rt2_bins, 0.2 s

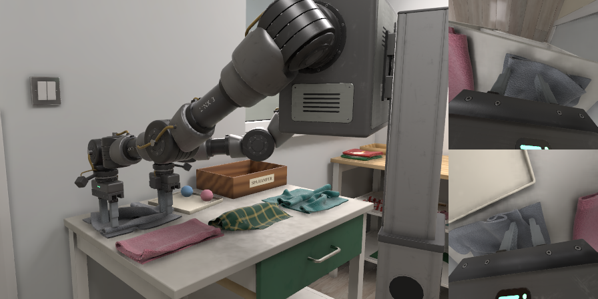R 610 -43 27, -5 2 -100, -96 27 5, 26. L 669 143 35, -5 2 -100, 96 -28 -5, 50. Base. Camera -159 886 410, 50 -85 -15, -86 -51 0

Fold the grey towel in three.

0 131 127 128 127 130 128 151 128 128 127 128 128 128 138 128 128 128
